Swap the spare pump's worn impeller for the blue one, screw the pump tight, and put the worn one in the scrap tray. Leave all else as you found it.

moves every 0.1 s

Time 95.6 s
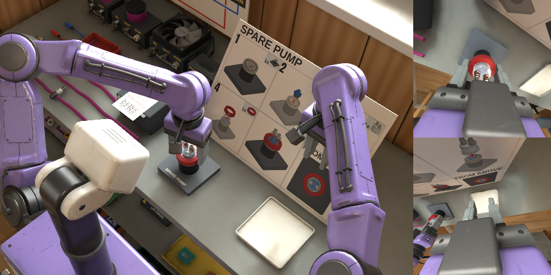C552 R562725407500600500572500430030e557690326 L495755430500600500589500454059e413685438

L500500500500545500500
L500500500500559500500e500523519
L500500500500568500500
L500500500500572500500e501528521
L500500500500573500500
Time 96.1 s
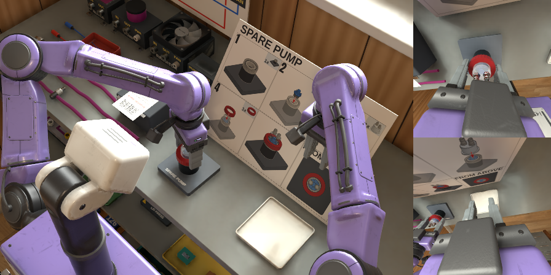C552 R562725408500600500572500430030e557690326 L495755430500600500537500407059e413692445

L500500500500574500500
L500500500500574500500e503525516
L500500500500574500500
L500500499500574500500e504526514
L500500499500574500500
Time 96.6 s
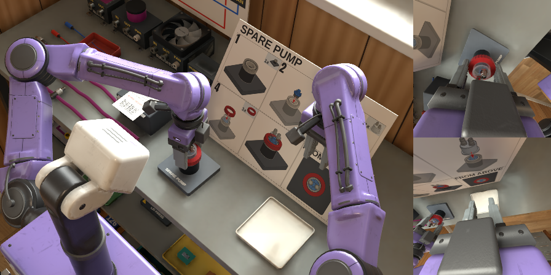C552 R562725408500600500572500430030e557689326 L495755430500600500445500417059e414702451

L500500499500574500500
L500500499500575500500e505524511
L500500499500575500500
L500500499500575500500
L500500499500574500500e505524509
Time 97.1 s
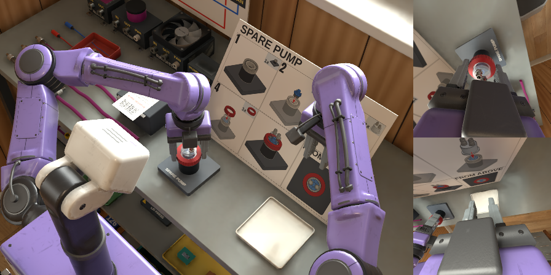C552 R562725408500600500572500430030e557690326 L495755430500600500400500499059e416710455

L500500499500574500500
L500500499500574500500
L500500499500574500500e509523506
L500500499500574500500
L500500499500574500500
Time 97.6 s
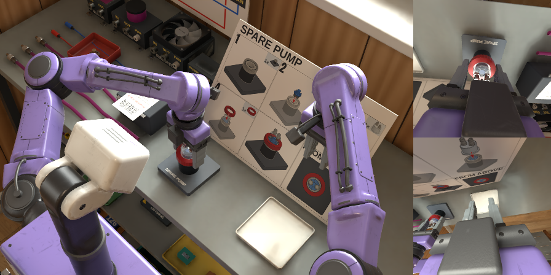C552 R562725408500600500572500430030e557690326 L495755430500600500442500581059e418719458

L500500499500574500500e511525504
L500500499500573501500
L500500500500567500500
L500500500500557500500
L500500500500540500500
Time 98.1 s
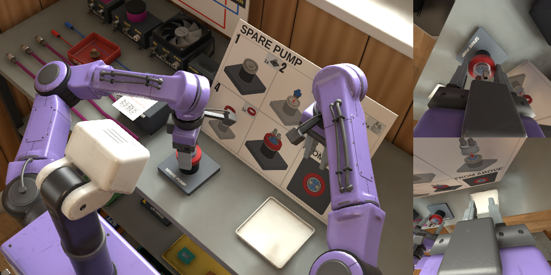C552 R562725407500600500572500430030e557690326 L495755430500600500529500596059e421727459

hold
hold
hold
hold
hold
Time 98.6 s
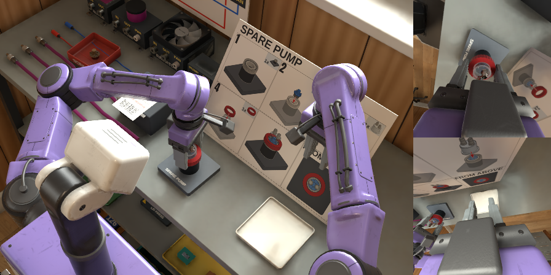C552 R562725407500600500572500430030e557690326 L495755430500600500547500588059e422729459

L500500500500500500510
L500500500500500500509
hold
hold
L500500499500498500500
L500500499500487500500
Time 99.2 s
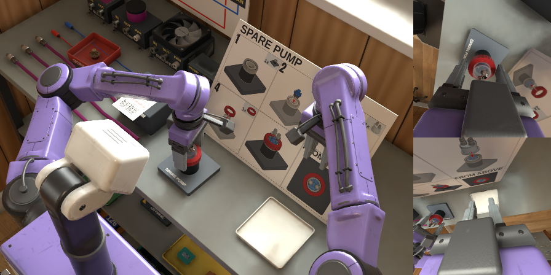C552 R562725407500600500572500430030e557690326 L495755430500600500546500589068e422729459

L500500500500472500500e498492499
L500499500500454500500
L500500500500440500500
L500499500500430500500e491478497
L500500500500426500500
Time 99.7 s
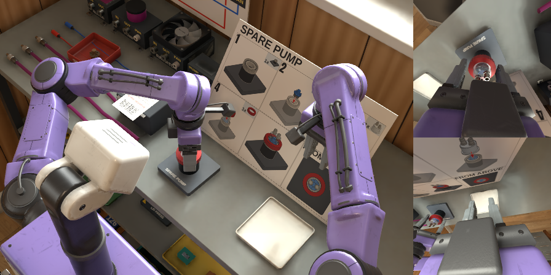C552 R562725407500600500572500430030e557690326 L495755430499600500483500599068e420723458

L500499500500424500500
L499500500500424500500e492478495
L500499500500424500500
L500500500500424500500
L500500500500424500500e493478493
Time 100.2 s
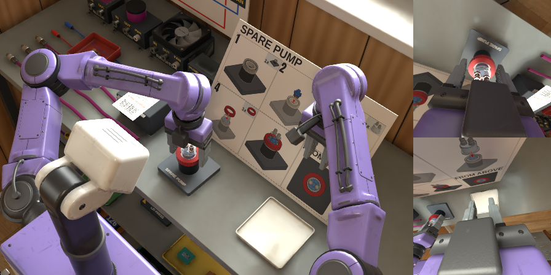C552 R562725407500600500572500430030e557689326 L495755430500600499408500540068e417715456

L500500500500424500500
L500499500500424500500e494479492
L500499500501424500500
L500499500500424500500
L500500500500424500500e495477489
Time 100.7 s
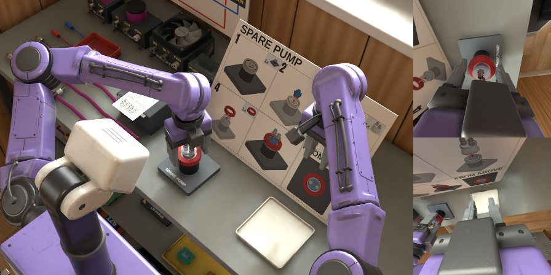C552 R562725407500600500572500430030e557689326 L495755430500600500417500445068e415706453

L500500500500423500500
L500500500500423500500e497478488
L500499500500424500500
L500499500500424500500e497477485
L500499500500424500500
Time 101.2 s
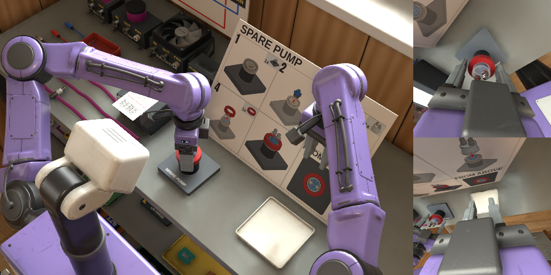C552 R562725407500600500572500430030e557689326 L495755430500600500501500400068e413697448

L500500500500424500500e498475482
L500499500500424500500
L500500500500425500500e500474479
L500499500500431500500
L500499500500441500500
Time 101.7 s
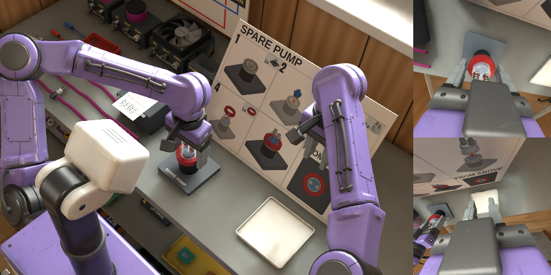C552 R562725407500600500572500430030e557690326 L495755430500600500583500444068e413687441

L500499501500460500500
L499500500500477500500
Le499499499
L499500500
hold
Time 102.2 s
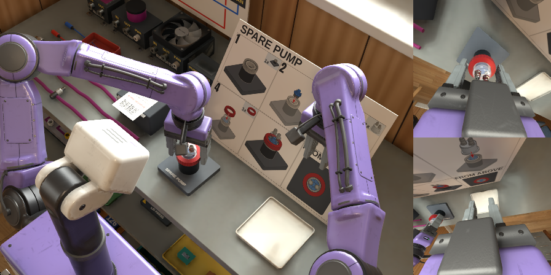C552 R562725407500600500572500430030e557690326 L495755430500600500595500468068e413683437

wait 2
L500500500500500500460
L500500500500500500460
L500500500500500500460
L500500500500500500490
L500500500500503500490
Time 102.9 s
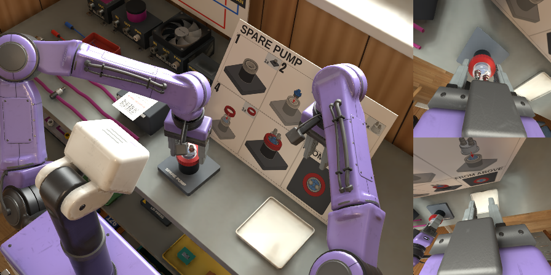C552 R562725407500600500572500430030e557690326 L495755430500600500595500468058e413683437

L500500500500513500490
L500500500500528500500
L500500500500545500500e498518517
L500500500500560500500
L500500500500569500500
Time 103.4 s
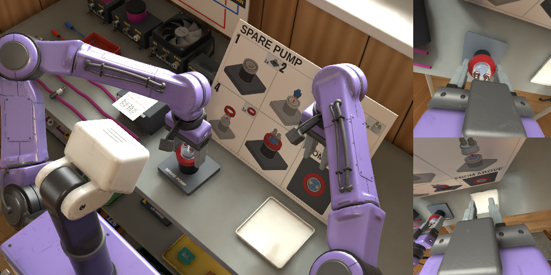C552 R562725408500600500572500430030e557690326 L495755430500600500571500429058e413687441

L500500500500573500500e500527522
L500500500500574500500
L500500500500575500500
L500500500500575500500e502527517
L500500500500575500500
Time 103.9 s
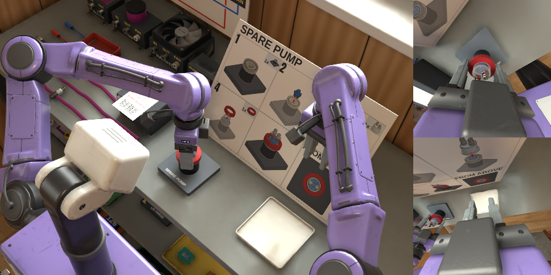C552 R562725408500600500572500430030e557689326 L495755430500600500482500402058e413697448

L500500499500575500500
L500500499499575500500e504525513
L500500499499575500500
L500500499499575500500
L500500499500575500500e506525511
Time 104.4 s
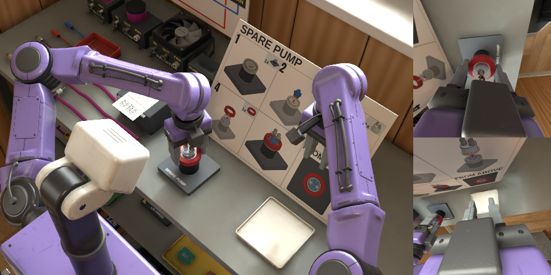C552 R562725408500600500572500430030e557690326 L495755431500600500408500460058e415706453

L500500499500575500500
L500501499500575500500
L500501499500576500500
L500501499500576500500e506525508
L500501499500576500500
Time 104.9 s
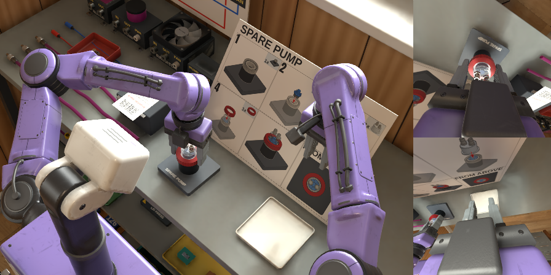C552 R562725408500600500572500430030e557690326 L495755431500600500416500555058e417714456

L500502499500575500500
L500502499500574501500e508525506
L500502499500568501500
L500502499500561501500
L500502499500551500500
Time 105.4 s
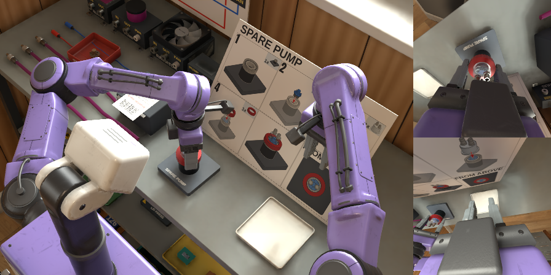C552 R562725407500600500572500430030e557690326 L495755430500600500491500600058e420723458

L500502499500542500500
L500502500500533500500
L500502500500525500500
L500502500500519500500e503509501
L500502500500514500500
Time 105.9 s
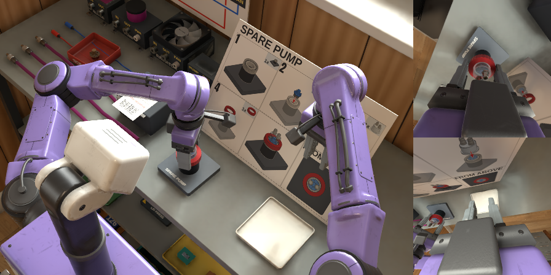C552 R562725407500600500572500430030e557690326 L495755430500600500528500596059e421727459

L500502500500509500500
hold
hold
hold
hold
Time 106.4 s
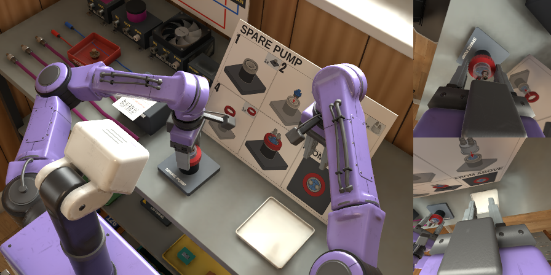C552 R562725407500600500572500430030e557690326 L495755430500600500533500594059e421728459

L500502500500502501521
hold
hold
L500500499500500500500
L499495499
L499487499
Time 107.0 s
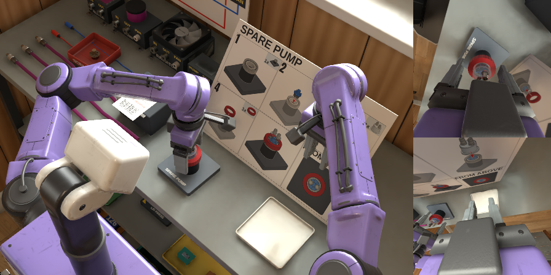C552 R562725407500600500572500430030e557690326 L495756430500600500535500594080e422728459

L499474500
L500461500
L496449497
L489441493
L481440489
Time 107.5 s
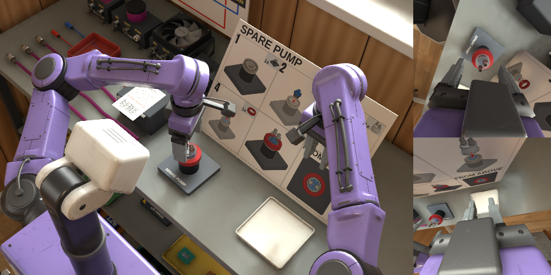C552 R562725408500600500572500430030e557690326 L494742430500600500535500594080e421718457

L476444486
L474454485
L476466486
L482477490
L489487494
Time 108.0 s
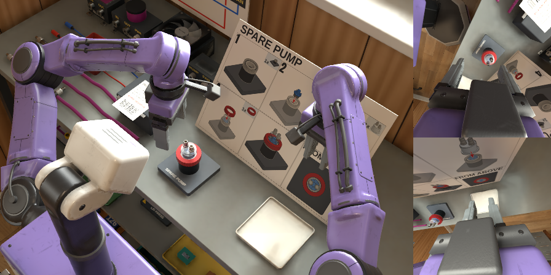C552 R562725407500600500572500430030e557690326 L486725425500600500535500594080e415705453

hold
hold
hold
hold
hold
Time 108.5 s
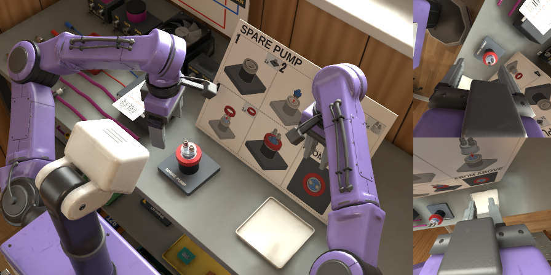C552 R562725407500600500572500430030e557690326 L484723424500600500535500594080e414704452

hold
hold
hold
hold
hold
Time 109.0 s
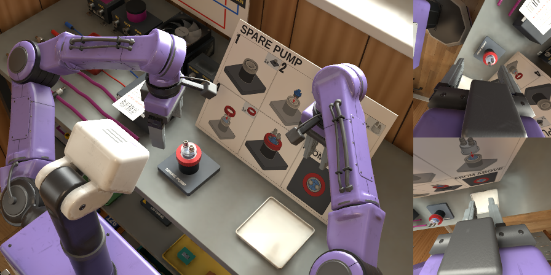C552 R562725407500600500572500430030e557690326 L484723424500600500535500594080e414704452

done
